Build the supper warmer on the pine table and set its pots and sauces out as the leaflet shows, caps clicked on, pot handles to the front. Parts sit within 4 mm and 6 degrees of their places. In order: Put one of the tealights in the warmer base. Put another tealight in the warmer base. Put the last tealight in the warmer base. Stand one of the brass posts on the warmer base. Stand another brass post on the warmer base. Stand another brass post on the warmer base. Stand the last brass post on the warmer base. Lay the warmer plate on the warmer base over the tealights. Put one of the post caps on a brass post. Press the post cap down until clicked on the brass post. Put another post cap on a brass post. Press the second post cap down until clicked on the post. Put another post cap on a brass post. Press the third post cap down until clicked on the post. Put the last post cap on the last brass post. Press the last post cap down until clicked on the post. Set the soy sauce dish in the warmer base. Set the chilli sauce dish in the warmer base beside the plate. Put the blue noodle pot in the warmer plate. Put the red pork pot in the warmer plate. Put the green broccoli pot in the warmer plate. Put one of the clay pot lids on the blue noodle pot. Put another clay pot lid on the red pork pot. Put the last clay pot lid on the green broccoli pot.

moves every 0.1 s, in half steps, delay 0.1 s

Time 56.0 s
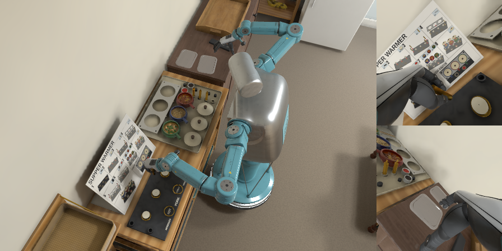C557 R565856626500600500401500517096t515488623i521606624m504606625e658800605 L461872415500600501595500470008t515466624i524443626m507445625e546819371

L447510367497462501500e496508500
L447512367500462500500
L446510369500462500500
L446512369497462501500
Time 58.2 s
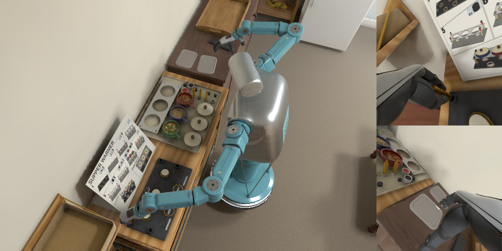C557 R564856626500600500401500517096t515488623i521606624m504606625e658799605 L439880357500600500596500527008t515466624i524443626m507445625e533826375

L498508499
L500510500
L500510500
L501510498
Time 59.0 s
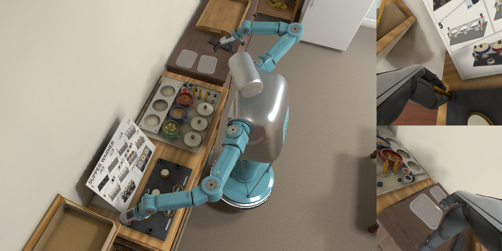C557 R565856626500600500401500517096t515488623i521606624m504606625e658799605 L438884357500600500596500527008t515466624i524443626m507445625e532827376

L500510500
L500510500
L500508500
L500506500
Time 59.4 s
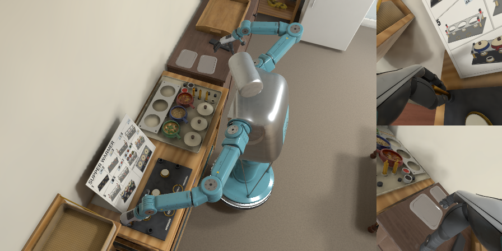C557 R564856626500600500401500517096t515488623i521606624m504606625e658799605 L438887357500600500596500527008t515466624i524443626m507445625e532827376

hold
L500500500
hold
hold
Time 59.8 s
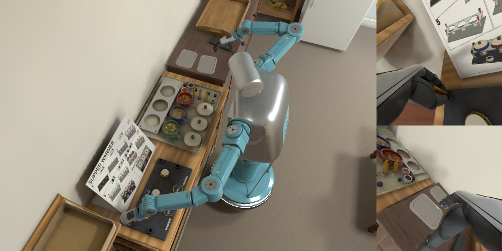C557 R565856626500600500401500517096t515488623i521606624m504606625e658799605 L438887357500600500596500527008t515466624i524443626m507445625e532827376

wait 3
Lt502489497
Lt501495499i499504499m500502499
L500498500t500501500i500499500m500499500
hold
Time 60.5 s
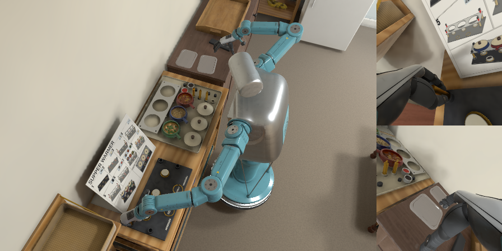C557 R565856626500600500401500517096t515488623i521606624m504606625e658799605 L438887357500600500596500527008t515466624i524443626m507445625e532827376

L498496499t500501500i500498500m500498500
L500494500t500502500i500498500m500498500
L500492500t500503500i500497500m500496500
L500488500t500509500i500491500m500489500
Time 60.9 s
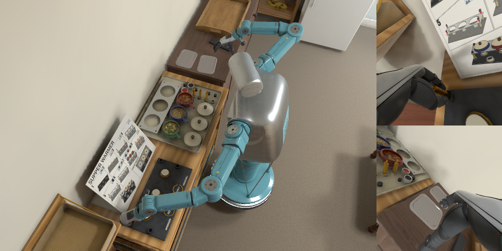C557 R564856626500600500401500517096t515488623i521606624m504606625e658799605 L438886357500600500596500527012t515469625i524440626m507443625e532827376

L500482500t500513500i500486500m500484500
L500474500i500487500m500485500
L502468501t500506500
L504456511502502501500
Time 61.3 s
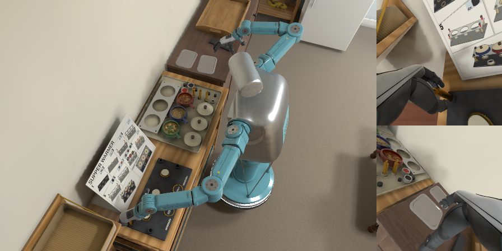C557 R564856626500600500401500517096t515488623i521606624m504606625e658799605 L438883357500600500596500527033t515478625i524430626m507431625e532827376

L508446526502506501500
L521450560500514500500
L534460593498520499500
L543474617501524498500
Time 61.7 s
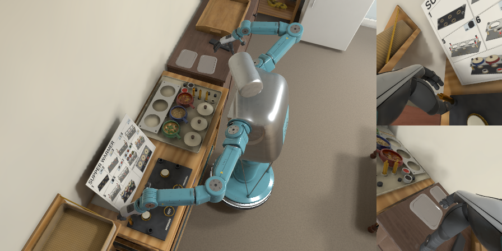C557 R564856626500600500401500517096t515488623i521606624m504606625e658799605 L440872363500600500598500522043t515482625i524425626m507424625e536824374

L545486627501526498500
L547494632503526499500
L547496632503526499500
L547496632503528499500
